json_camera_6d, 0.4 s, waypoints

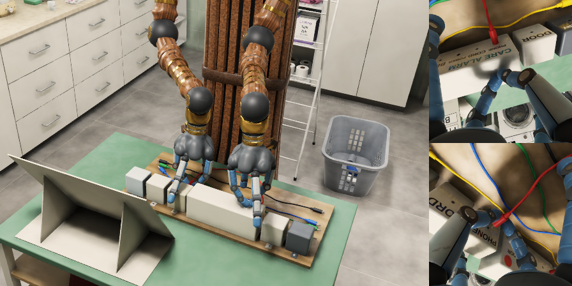R -78 128 1526, -12 91 41, 90 27 -34, 6, tips 0 -12 178, 116 0 176, 0 13 178, -126 0 173. L 101 167 1365, -2 93 35, 100 -1 10, 0, tips 0 6 178, 116 0 177, 0 -9 178, -118 0 177. Camera 1854, 5 -84 -55
{"right": {"position": [-0.078, 0.128, 1.526], "rotation": [0.414, -0.328, 0.849, 0.902, 0.271, -0.335], "gripper": 0.006, "thumb": [0.000, -0.012, 0.178], "index": [0.116, 0.000, 0.176], "middle": [0.000, 0.013, 0.178], "ring": [-0.126, 0.000, 0.173]}, "left": {"position": [0.101, 0.167, 1.365], "rotation": [-0.094, -0.354, 0.930, 0.995, -0.013, 0.096], "gripper": 0.000, "thumb": [0.000, 0.006, 0.178], "index": [0.116, 0.000, 0.177], "middle": [0.000, -0.009, 0.178], "ring": [-0.118, 0.000, 0.177]}}

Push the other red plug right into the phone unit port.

{"right": {"position": [-0.077, 0.131, 1.525], "rotation": [0.415, -0.327, 0.849, 0.902, 0.271, -0.337], "gripper": 0.000, "thumb": [0.000, 0.015, 0.159], "index": [0.116, 0.000, 0.176], "middle": [0.000, -0.024, 0.149], "ring": [-0.130, 0.000, 0.171]}, "left": {"position": [0.099, 0.178, 1.372], "rotation": [-0.087, -0.367, 0.926, 0.996, 0.000, 0.093], "gripper": 0.000, "thumb": [0.000, 0.000, 0.175], "index": [0.116, 0.000, 0.177], "middle": [0.000, 0.001, 0.173], "ring": [-0.117, 0.000, 0.177]}}
